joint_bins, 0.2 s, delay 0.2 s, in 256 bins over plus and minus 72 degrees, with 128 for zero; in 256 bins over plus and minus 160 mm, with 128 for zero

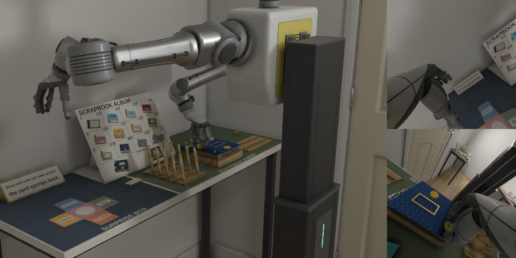R joints 54 45 -76 94 98 -91 -123, 491 -231 84, 1 1 -100, -100 1 -1, 30, tips 15 27 134, 26 73 136, 6 74 135, -11 43 72. L joints 26 87 -36 127 51 -58 57, 574 420 338, 0 0 -100, -100 0 0, 104, tips 9 10 133, 25 -112 135, 6 -113 135, -11 -113 131. Torso joints 889. Base. Camera -759 1417 766, 59 -76 -29, -79 -62 0

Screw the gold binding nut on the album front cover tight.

129 126 123 131 119 125 116 44 128 129 128 128 128 128 128 128 128 128 128 128 128 128 128 128 128 128 128 255 128 128 128 128 128 128 128 128 128 128 128 128 128 128 128 128
